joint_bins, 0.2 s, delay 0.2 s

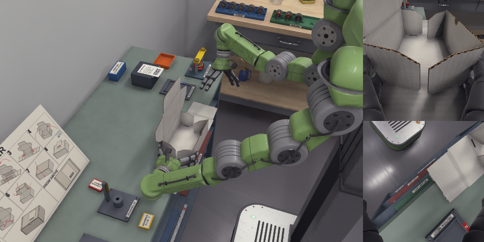R joints 29 -4 63 39 85 -153 -13, 456 -313 935, -11 42 -90, 60 75 28, 126, tips 18 -100 128, 18 100 130, -18 100 130, -18 -100 130. L joints 14 28 16 16 107 -119 7, 527 72 881, -5 -96 -29, -100 5 0, 126, tips 18 76 145, 18 -79 144, -18 -76 145, -18 77 145. Torso joints 792. Base. Camera 252 901 1921, 22 -68 -70, -95 -33 2

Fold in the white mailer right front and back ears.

131 124 124 138 109 141 88 255 128 128 128 128 128 128 128 128 128 128 128 128 128 124 134 129 129 126 131 236 128 129 128 128 125 128 128 126 128 128 131 128 126 128 128 128
